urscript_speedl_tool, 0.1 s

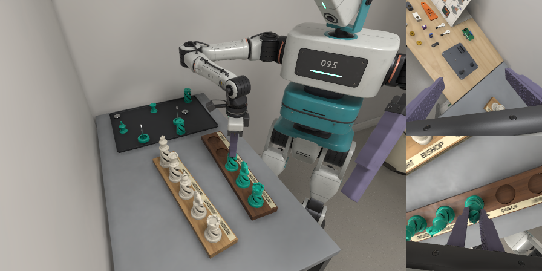R 99 603 672, 0 100 0, 10 0 99, 22. L 257 285 199, -42 82 -38, -91 -40 14, 128. Camera 1506, -1 62 79, 100 1 0

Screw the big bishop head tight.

speedl(in_tool([0.000, -0.003, -0.010, -0.01, -0.04, 1.67]), a=5) # right
rq_move(255) # right
speedl(in_tool([0.000, 0.000, 0.000, 0.00, 0.00, 0.00]), a=5) # left
rq_move(0) # left
